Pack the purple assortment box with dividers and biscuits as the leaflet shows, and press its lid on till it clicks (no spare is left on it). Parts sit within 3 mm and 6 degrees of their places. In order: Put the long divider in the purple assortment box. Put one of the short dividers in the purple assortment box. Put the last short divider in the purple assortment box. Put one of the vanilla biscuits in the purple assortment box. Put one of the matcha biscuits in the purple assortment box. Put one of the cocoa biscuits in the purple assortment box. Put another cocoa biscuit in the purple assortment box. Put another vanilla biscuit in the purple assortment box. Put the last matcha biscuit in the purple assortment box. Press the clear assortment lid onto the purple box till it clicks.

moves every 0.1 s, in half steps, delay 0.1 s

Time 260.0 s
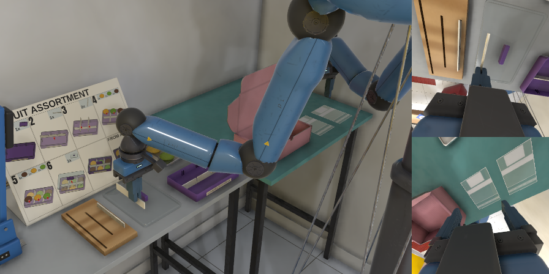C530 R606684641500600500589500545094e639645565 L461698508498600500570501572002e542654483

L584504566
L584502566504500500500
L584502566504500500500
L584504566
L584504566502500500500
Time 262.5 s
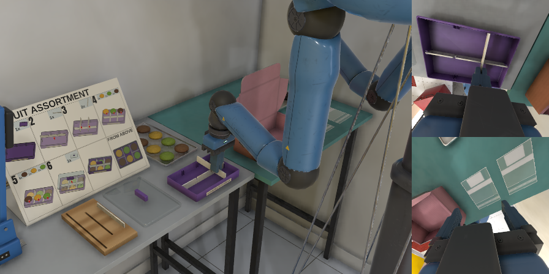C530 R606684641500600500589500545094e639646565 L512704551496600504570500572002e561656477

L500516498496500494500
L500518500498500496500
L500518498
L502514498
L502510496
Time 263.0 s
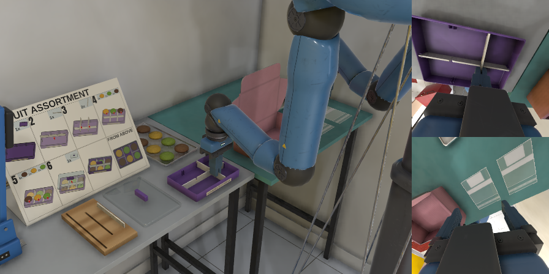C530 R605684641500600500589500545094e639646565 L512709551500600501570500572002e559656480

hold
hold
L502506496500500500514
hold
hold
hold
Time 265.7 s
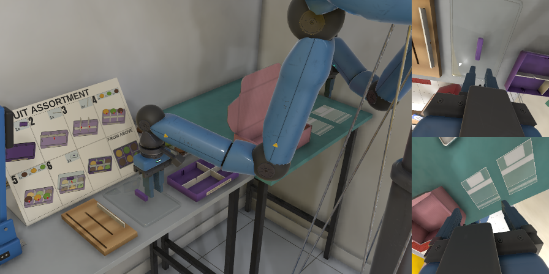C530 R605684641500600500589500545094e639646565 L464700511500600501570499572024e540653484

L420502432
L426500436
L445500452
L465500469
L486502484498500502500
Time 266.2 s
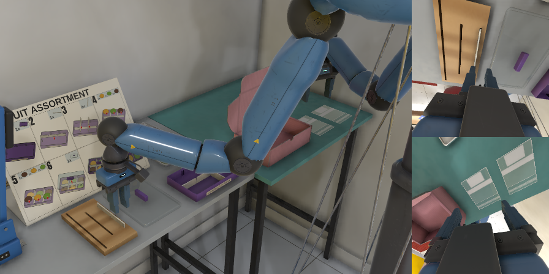C530 R605684641500600500589500545094e639646565 L445701496500600501570499572024e526649482

hold
hold
hold
hold
hold
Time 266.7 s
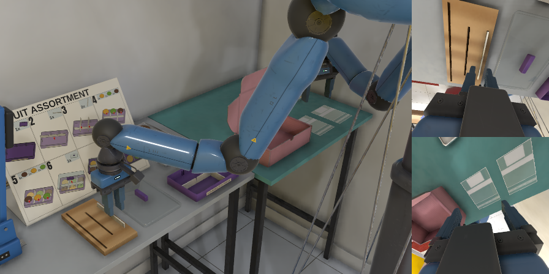C530 R606684641500600500589500545094e639646565 L444701495500600500570500572024e526649482

L502518498
L502534498
L502538498502500498500
L500530498
L500518498500500500500
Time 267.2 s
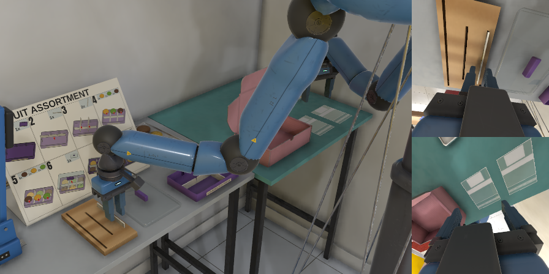C530 R605684641500600500589500545094e639646565 L444707495500600500570499572024e526649482

hold
hold
L502500496500500500476
hold
hold
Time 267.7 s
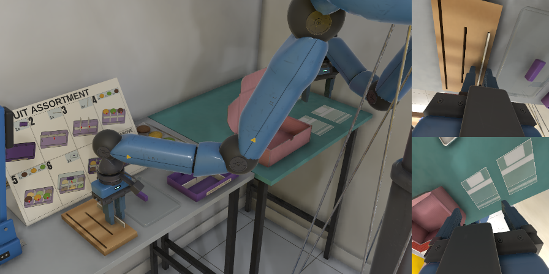C530 R605684641500600500589500545094e639646565 L444708496500600500570500572021e526649482

hold
hold
hold
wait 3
L502486498
L504470498
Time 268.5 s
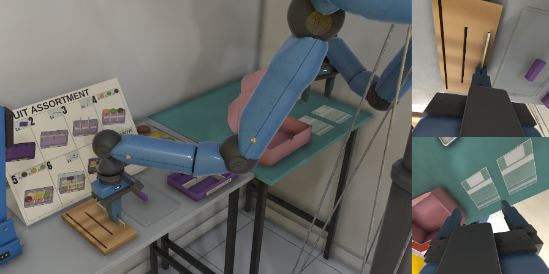C530 R605684641500600500589500545094e639646565 L444708496500600500570500572002e526649482

L508462502
L516462508
L539470525
L561482544502500502500
L578492556
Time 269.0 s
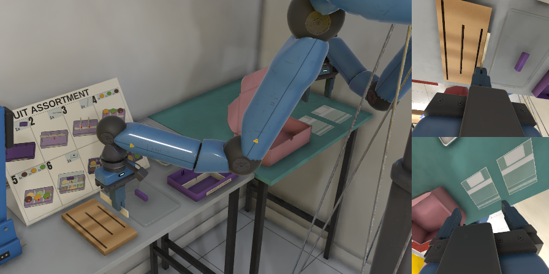C530 R605684641500600500589500545094e639646565 L450699500500600500570500572002e533651483

L584498560502500502500
L586502562
L586502560504500500500
L584502560504500500500
L584504560
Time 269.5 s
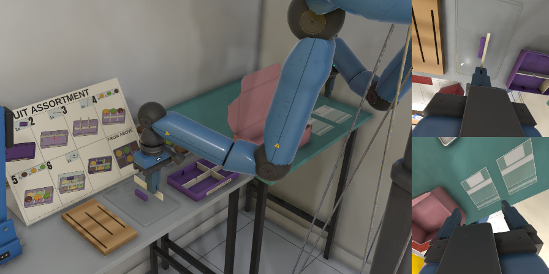C530 R605684641500600500589500545094e639645565 L472698517498600502570500572002e551655482

L584504562502500502500
L584506562504500502500
L582510560
L576514554504500500500
L557516540
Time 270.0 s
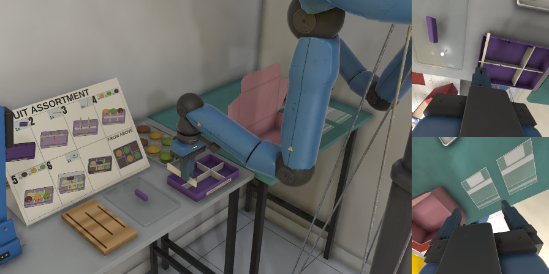C530 R605684641500600500589500545094e639645565 L493698533496600503570501572002e560656479

L537514525502500500500
L516510512
L504506502
hold
hold
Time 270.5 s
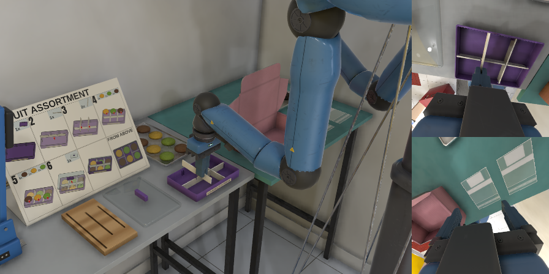C530 R605684641500600500589500545094e639645565 L501701540496600504570500572002e562656476

L500506498
L500512498
L502514498
L502512498502500502500
L502508496
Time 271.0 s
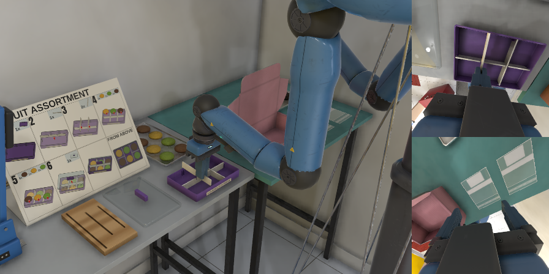C530 R605684641500600500589500545094e639646565 L501703540496600504570500572002e562656476

L504506494
L504506494
L502508496498500498500
L500510496496500496500
L500512498494500494500
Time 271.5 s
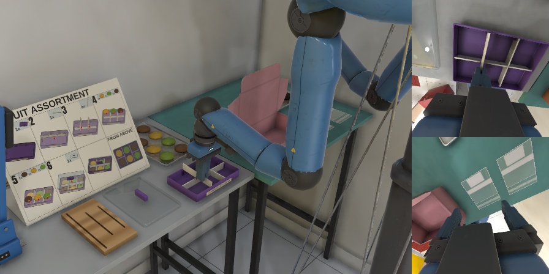C530 R605684641500600500589500545094e639646565 L502705539497600503570500572002e562656476

L500516498496500494500
L500518498498500496500
L500518496498500498500
L500516496
hold
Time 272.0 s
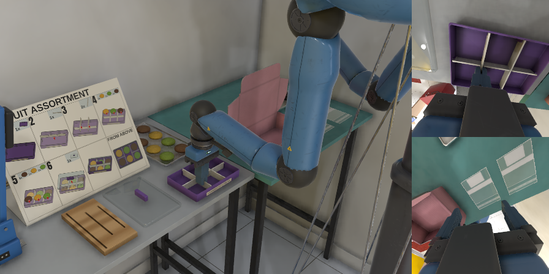C530 R605684641500600500589500545094e639646565 L501709539500600500570500572002e560656478

hold
L502504498500500500514
hold
hold
hold
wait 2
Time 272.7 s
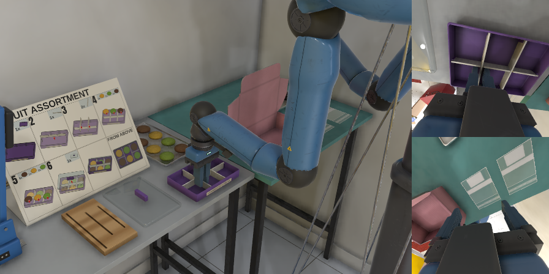C530 R605684641500600500589500545094e639646565 L502709540500600500570500572016e560656478

hold
hold
L500486496
L498468500502500502500
L490464510506494506500
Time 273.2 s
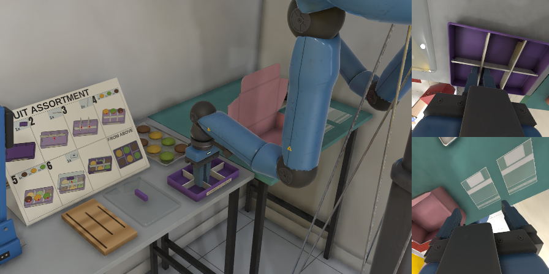C530 R605684641500600500589500545094e639645565 L501707540500600500570500572016e560656478

L481468525508488510540
L467480541512482514540
L457492553517478520540
L448500563517476524540
L440502572517474526537
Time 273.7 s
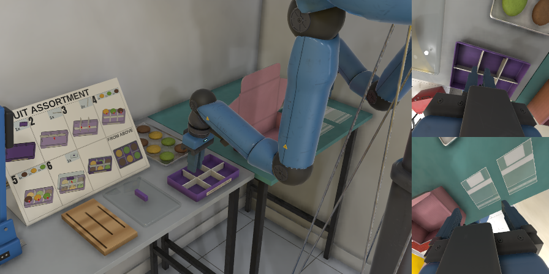C530 R605684641500600500589500545094e639646565 L493701550486599510558500582028e557656482

L432500576517474526500
L426500580515476526500
L422500584513476526500
L422500584511476526500
L424498580509478524500
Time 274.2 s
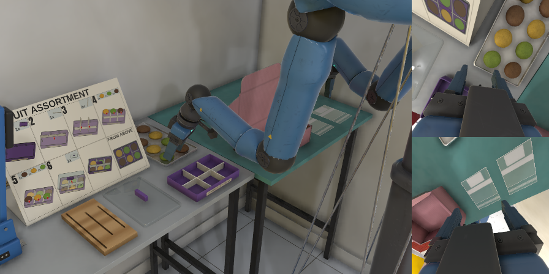C530 R605684641500600500589500545094e639646565 L473701573460590515537500593058e546653497

L428498574509480524500
L446498556506486518500
L467498533504490512500
L484498512
L498498500
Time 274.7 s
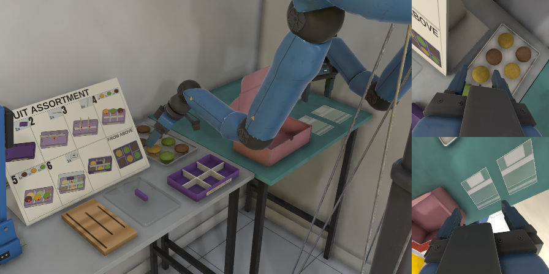C530 R605684641500600500589500545094e639646565 L458701589444582513523500597058e538647510

hold
hold
L502520500
L502538502
L502542500
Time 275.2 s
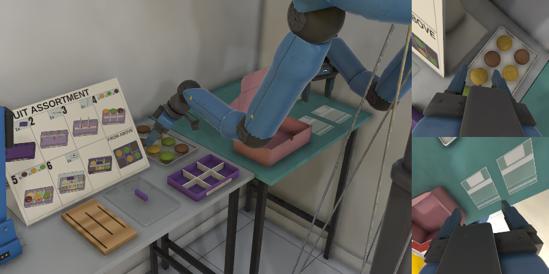C530 R606684641500600500589500545094e639646565 L458703589444582513523500597058e538647511

L502532498
L502518496500500502500
hold
hold
L502498496500500500497
